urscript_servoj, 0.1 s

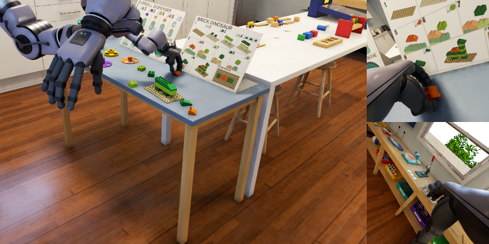R joints 40 -4 75 -51 -107 67, 574 -364 346, -3 -14 -99, 9 -99 14, 96, tips 15 -12 123, 26 105 124, 5 106 125, -16 106 122, -40 102 103. L joints -15 36 71 -6 -47 108, 319 648 25, 23 -1 -97, -5 -100 0, 44, tips 15 -17 124, 23 -76 125, 5 -76 125, -11 -40 66, -27 -38 59. Torso joints 621. Base. Camera 1041 -899 677, -34 80 -49, 90 42 6
servoj([0.6973, -0.0689, 1.3144, -0.8875, -1.8677, 1.1735]) # right
rq_move(0) # right
set_thumb([0.015, -0.012, 0.123]) # right
set_index([0.026, 0.105, 0.124]) # right
set_middle([0.005, 0.106, 0.125]) # right
set_ring([-0.016, 0.106, 0.122]) # right
set_little([-0.040, 0.102, 0.103]) # right
servoj([-0.2688, 0.6269, 1.2445, -0.1019, -0.8169, 1.8828]) # left
rq_move(139) # left
set_thumb([0.015, -0.017, 0.124]) # left
set_index([0.023, -0.076, 0.125]) # left
set_middle([0.005, -0.076, 0.125]) # left
set_ring([-0.011, -0.040, 0.066]) # left
set_little([-0.027, -0.038, 0.059]) # left
set_torso([0.621])
set_base([0.000, 0.000, 0.0000])

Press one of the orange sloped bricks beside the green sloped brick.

servoj([-0.2557, 0.6128, 1.2128, -0.1161, -0.7917, 1.8818]) # left
rq_move(158) # left
set_thumb([0.015, -0.021, 0.124]) # left
set_index([0.023, -0.072, 0.125]) # left
set_middle([0.005, -0.071, 0.125]) # left
